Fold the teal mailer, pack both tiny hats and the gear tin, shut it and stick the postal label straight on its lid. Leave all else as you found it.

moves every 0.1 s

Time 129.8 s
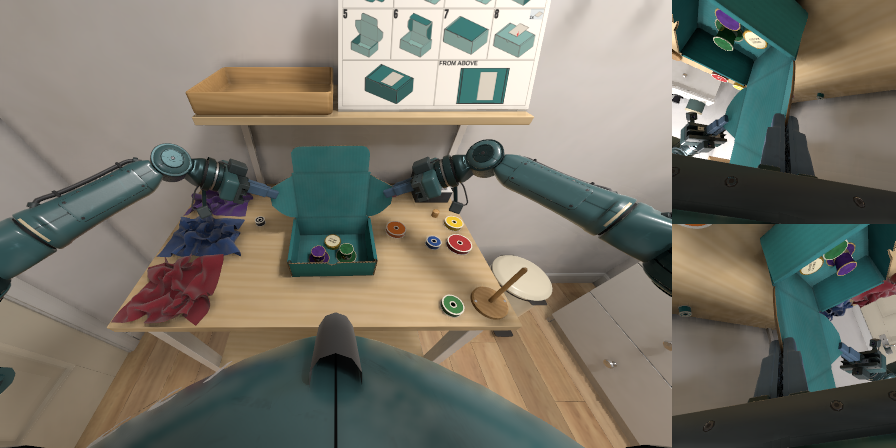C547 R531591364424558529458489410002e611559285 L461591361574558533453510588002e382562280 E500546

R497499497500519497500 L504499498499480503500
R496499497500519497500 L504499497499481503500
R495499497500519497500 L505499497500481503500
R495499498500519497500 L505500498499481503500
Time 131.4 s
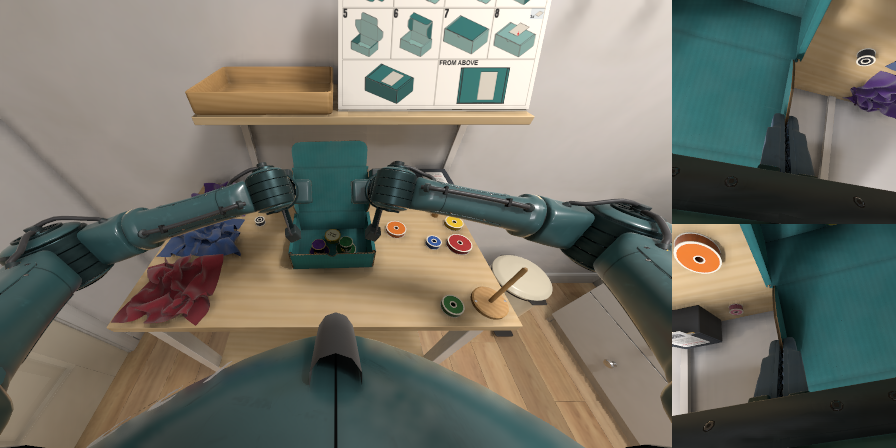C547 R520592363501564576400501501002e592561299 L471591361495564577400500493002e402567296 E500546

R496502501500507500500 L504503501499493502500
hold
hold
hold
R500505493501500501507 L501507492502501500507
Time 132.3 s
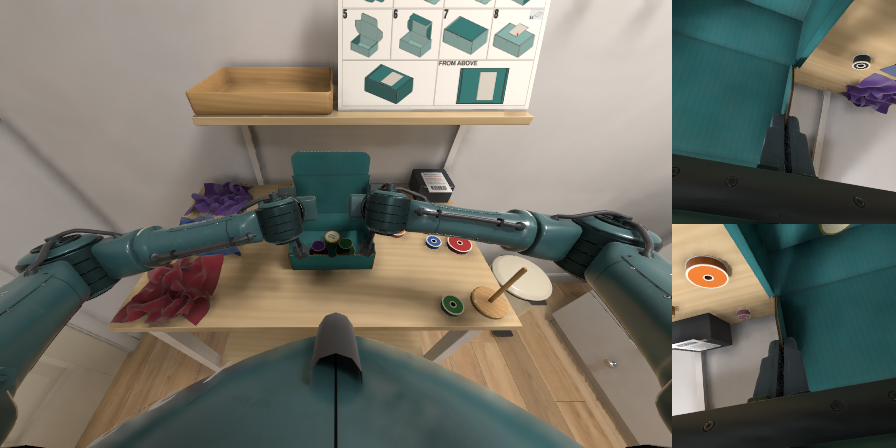C547 R520596357503560580400499504003e591565299 L472595356492553585400501490003e403573295 E500546

R499517484503499502500e505510493 L500522484512500500500
R499519486503499502500 L500523486512500500500
R499519488504499502500 L500523488512500500507
R499520489504498502500 L500524490512501500500
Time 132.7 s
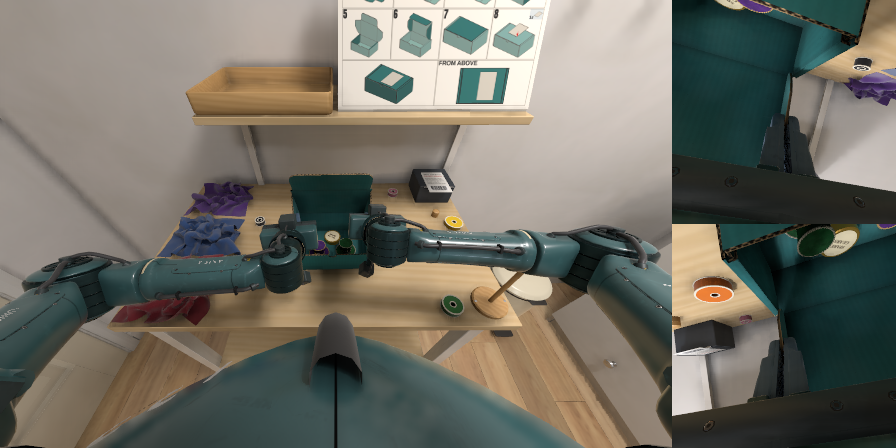C546 R520602351502555584400497504003e593570296 L472601349493535594401504491003e402580289 E500546

R499521490504498502500 L500525492512501501500
R498522491504498502507 L500526493512501501500e503514491
R498521493503498502500 L499524495511501501500e503511493
R499513496 L498516497507504505500
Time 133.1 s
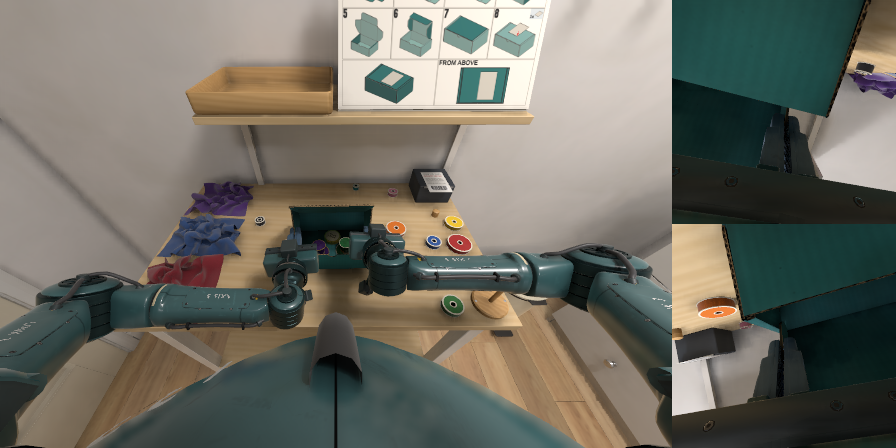C547 R520610348500549587400495503003e594576292 L472609346494515599400506493003e403585285 E500546

R499506498500498500500 L496509499501506508500
R501501500500495497500 L497504501499505506500
R503500500500493493517 L498503501499502503500
hold
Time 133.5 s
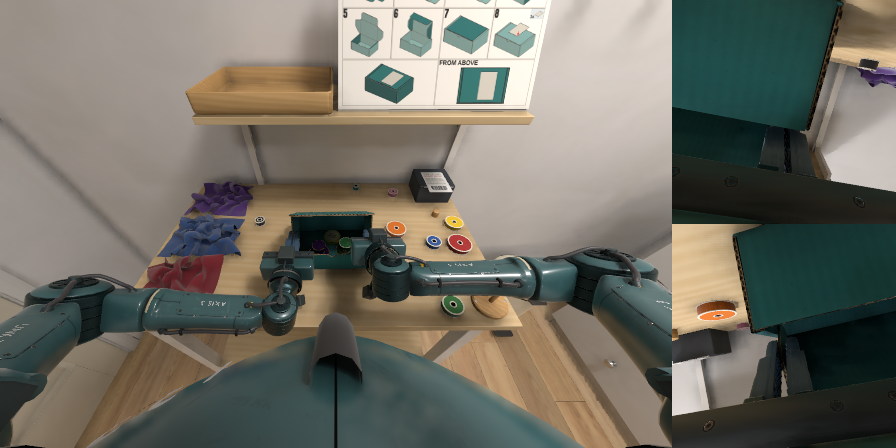C547 R521612347498548588400500497012e595575291 L471611345499513599400499499003e400584284 E500546

R502500500499498497500
hold
R501500501500500500500
R500500499
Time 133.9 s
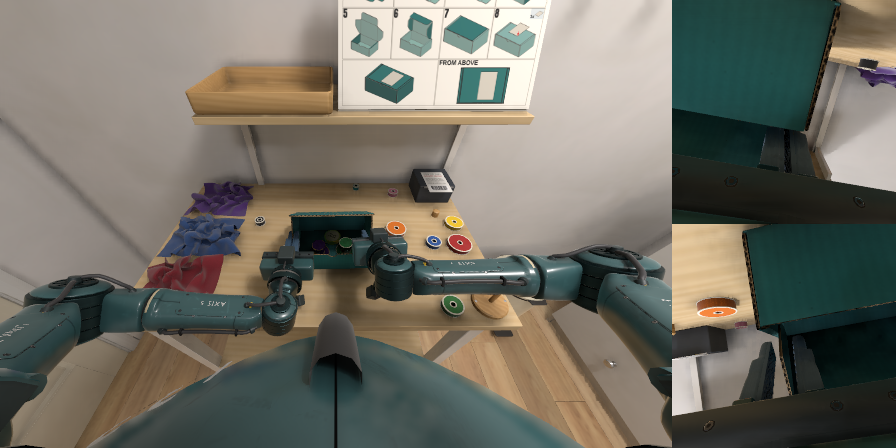C547 R521612347497548587400502495020e596574291 L471611345499513599400498499003e400584284 E500546

R501498496e501497501
R501493487e502496500
R501488478e503498499
R501486473e503500498
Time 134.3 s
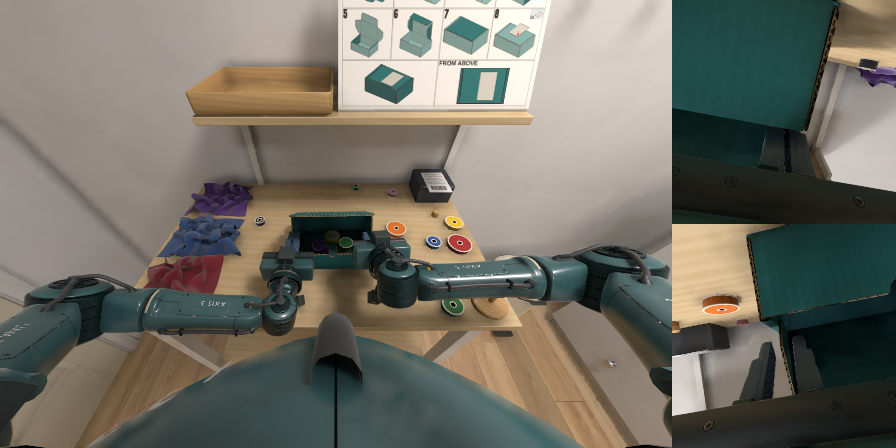C547 R521609342497548587400502495020e597573291 L471611345499513599400498499003e400584284 E500546

R504485475500499500500
R518486484499495499500
R532488495497491499497
R533482507496486498500
